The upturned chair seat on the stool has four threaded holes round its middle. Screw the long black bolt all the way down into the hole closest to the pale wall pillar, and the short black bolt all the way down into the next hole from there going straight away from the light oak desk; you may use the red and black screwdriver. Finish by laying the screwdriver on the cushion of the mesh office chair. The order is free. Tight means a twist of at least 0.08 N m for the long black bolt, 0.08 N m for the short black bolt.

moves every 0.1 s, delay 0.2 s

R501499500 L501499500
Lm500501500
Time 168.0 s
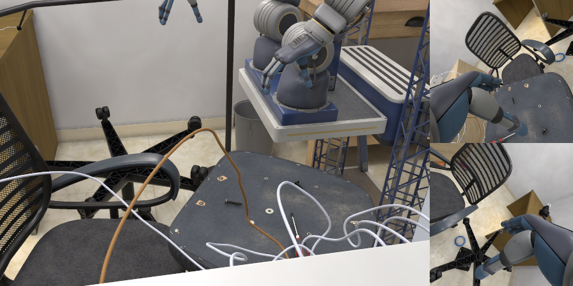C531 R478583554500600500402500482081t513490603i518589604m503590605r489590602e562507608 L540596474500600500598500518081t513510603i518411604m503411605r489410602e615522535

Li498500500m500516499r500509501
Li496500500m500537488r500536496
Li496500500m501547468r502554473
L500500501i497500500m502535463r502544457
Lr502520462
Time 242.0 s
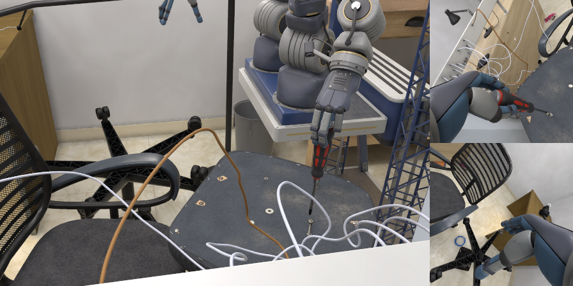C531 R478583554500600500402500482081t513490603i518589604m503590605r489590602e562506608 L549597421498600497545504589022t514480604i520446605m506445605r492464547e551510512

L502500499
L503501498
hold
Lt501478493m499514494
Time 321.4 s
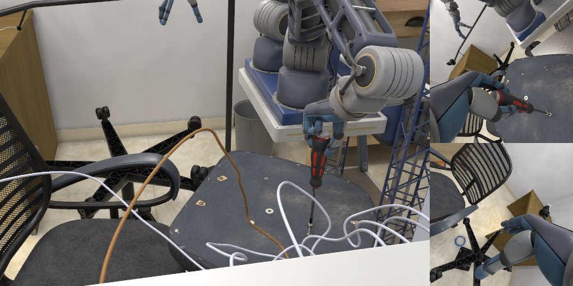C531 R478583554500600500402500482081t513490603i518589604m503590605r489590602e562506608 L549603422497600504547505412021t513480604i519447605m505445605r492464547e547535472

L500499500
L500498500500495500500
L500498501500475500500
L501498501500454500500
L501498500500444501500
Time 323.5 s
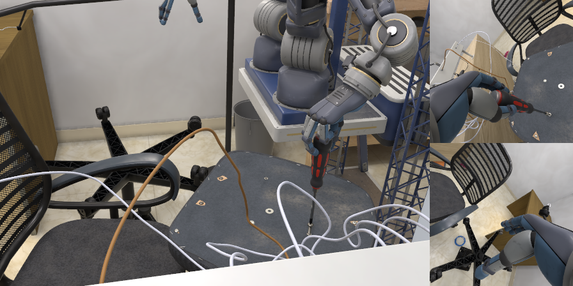C531 R478583554500600500402500482081t513490603i518589604m503590605r489590602e562506608 L549603421496600498598504520021t513480604i519447605m505445605r492464547e549521488

L501500501500558500500
L502500501500558500500
L502500500501554500500
L501499500501533500500
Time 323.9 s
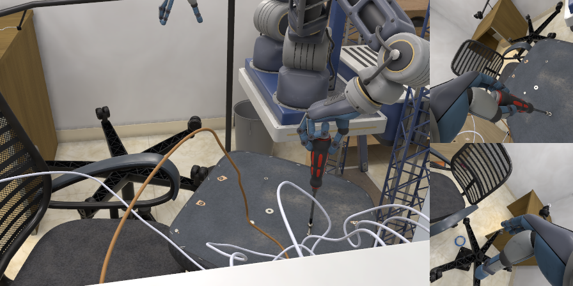C531 R478583554500600500402500482081t513490603i518589604m503590605r489590602e562506608 L549603422496600501578504437021t513480604i519447605m505445605r492464547e548532474

L500498501500507500500
L500498501499478500500
L500498501500454500500e511483515
L500498500500443500500
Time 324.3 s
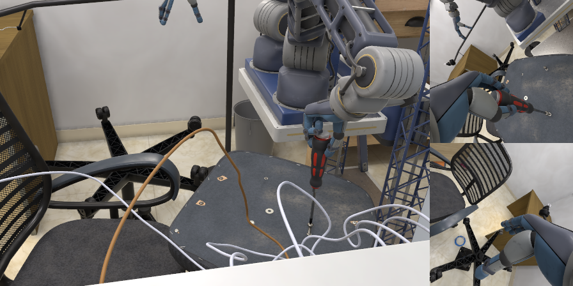C531 R478583554500600500402500482081t513490603i518589604m503590605r489590602e562506608 L549603422497600503553504415021t513480604i519447605m505445605r492464547e547534473

L500498500500442501500
L500498500500442501500
L500498500500442500500
L500498500499442500500
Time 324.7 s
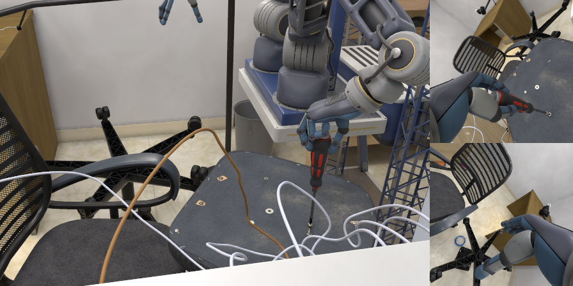C531 R478583554500600500402500482081t513490603i518589604m503590605r489590602e562506608 L549602421495600500598505482021t513480604i519447605m505445605r492464547e549524484

L501499500499443500500
L501499500500443500500
L501499500500446500500
L502499500500466500500
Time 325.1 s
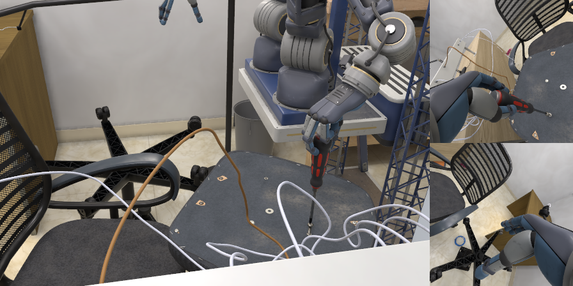C531 R478583554500600500402500482081t513490603i518589604m503590605r489590602e562506608 L549602421497600496577505563021t513480604i519447605m505445605r492464547e547513503

L502500500499492500500
L501501499499523499500
L500500500500547499500
L501500501500557500500
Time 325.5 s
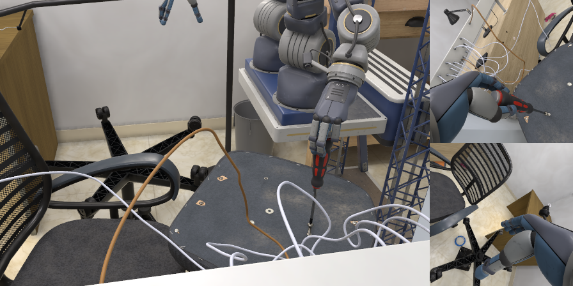C531 R478583554500600500402500482081t513490603i518589604m503590605r489590602e562506608 L549603421498600495551505586021t513480604i519447605m505445605r492464547e547512506

L501500501500559500500
L501500501500559500500
L502500501501559501500
L502500502501558501500
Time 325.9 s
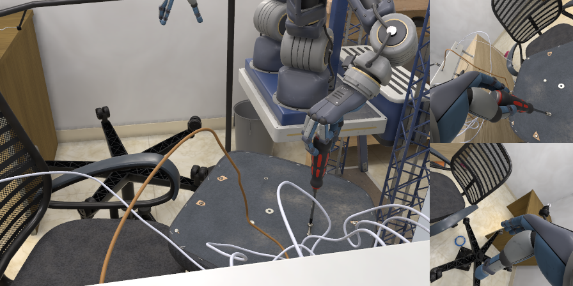C531 R478583554500600500402500482081t513490603i518589604m503590605r489590602e562506608 L549603421496600497598504520021t513480604i519447605m505445605r492464547e548521488

L502500501500558500500
L502500501500558500500
L501500501500554500500
L501500500500533500500
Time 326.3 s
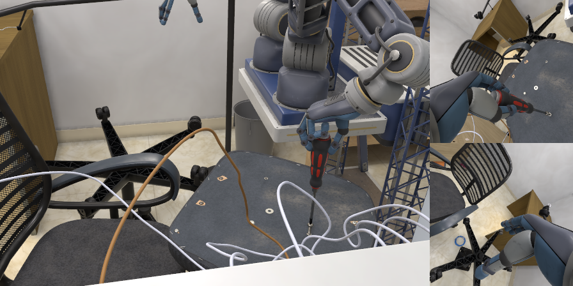C531 R478583554500600500402500482081t513490603i518589604m503590605r489590602e562506608 L549603422496600502578504437021t513480604i519447605m505445605r492464547e548533474

L500500500500511500500
hold
L501500501500500500500
Lt500478493i499507498m499514494
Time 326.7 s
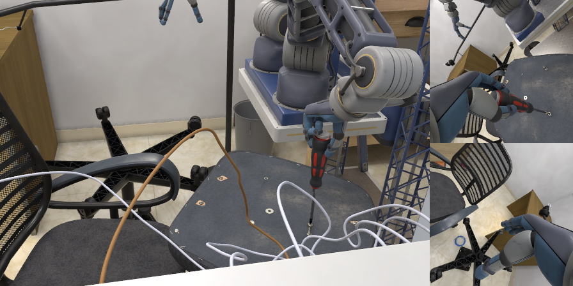C531 R478583554500600500402500482081t513490603i518589604m503590605r489590602e562506608 L549603422497600503547504412021t513480604i519447605m505445605r492464547e546536472

hold
L500499501
L500498501500496500500
L500498500500476500500e509491506
L500498500500454501500
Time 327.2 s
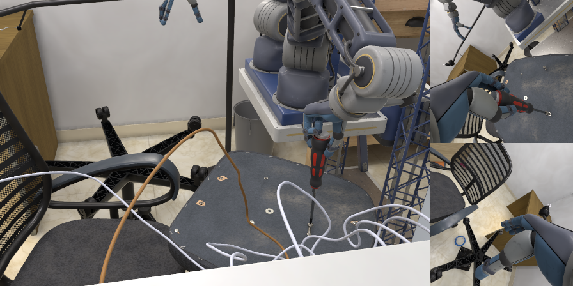C531 R478583554500600500402500482081t513490603i518589604m503590605r489590602e562506608 L549603422497600503549504413021t512480604i519447605m504445605r492464547e546535472

L501498501500444501500
L500498500500442500500
L500498500500442500500
L500498500499442500500
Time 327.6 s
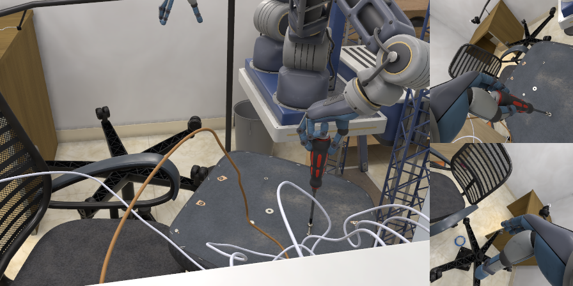C531 R478583554500600500402500482081t513490603i518589604m503590605r489590602e562506608 L549603421496600500596504471021t512480604i519447605m504445605r492464547e549526480

L501498500499443500500
L501499500500443500500
L501499500500442500500
L501499500499446500500
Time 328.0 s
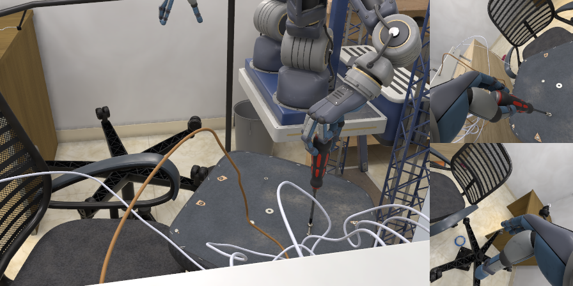C531 R478583554500600500402500482081t513490603i518589604m503590605r489590602e562506608 L549603421497600497584504555021t512480604i519447605m504445605r492464547e547516498

L502499500499467500500
L502500500500492500500
L501501500500522499500
L500500500500546499500
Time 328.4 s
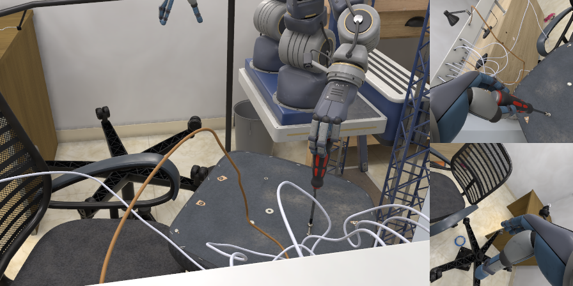C531 R478583554500600500402500482081t513490603i518589604m503590605r489590602e562506608 L549603421498600495547505588021t512480604i519447605m504445605r492464547e547511509

L501500500500557500500
L501500501500559501500
L501500502500559501500
L501500501500559500500
